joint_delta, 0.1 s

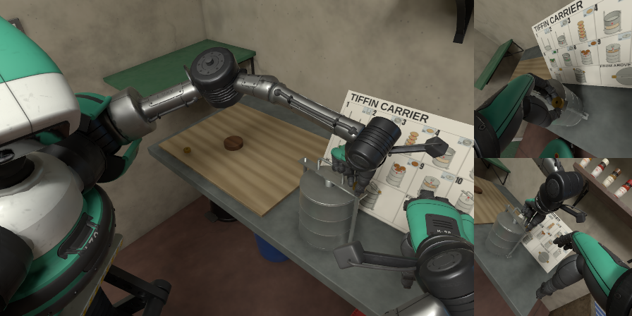R joints 83 7 -36 48 87 -75 -50, 651 38 278, 8 38 -92, 20 90 39, 96, tips 15 -12 123, 21 106 124, 4 106 125, -13 107 122, -28 104 102. L joints 118 20 -117 64 85 -107 128, 604 234 213, 0 4 -100, 6 -100 -4, 15, tips 15 -32 123, 23 -66 125, 6 -59 124, -10 -43 56, -22 -41 51. Torso joints 236. Base. Camera 483 -313 706, -19 78 -60, 98 16 -10

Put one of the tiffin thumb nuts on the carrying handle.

Rt500500500i500500500r500500500 L497500500499499502501485t504482494i498520493m500500500r500500500l500500500 B500500500
